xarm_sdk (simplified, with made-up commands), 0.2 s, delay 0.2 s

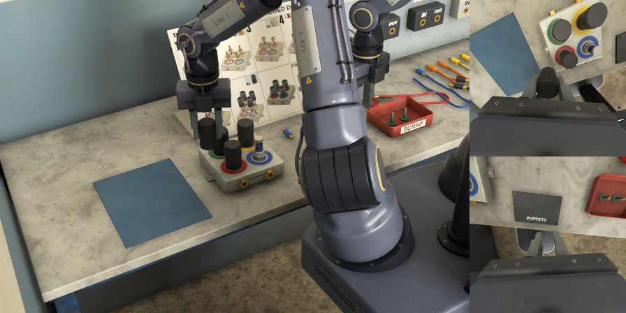R 398 -116 154, 0 0 -100, 15 -99 0, 24. L 488 234 157, 0 1 -100, -47 -88 0, 38. Base. Camera -525 679 860, 73 -37 -57, -48 -88 -5
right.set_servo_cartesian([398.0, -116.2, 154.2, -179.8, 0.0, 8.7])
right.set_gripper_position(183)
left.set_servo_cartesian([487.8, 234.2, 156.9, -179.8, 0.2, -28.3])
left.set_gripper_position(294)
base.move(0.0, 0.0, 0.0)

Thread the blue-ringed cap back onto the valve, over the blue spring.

right.set_servo_cartesian([397.7, -116.4, 154.2, -179.7, 0.0, 8.7])
left.set_servo_cartesian([487.4, 137.6, 155.5, -179.8, -0.1, -21.9])
left.set_gripper_position(219)
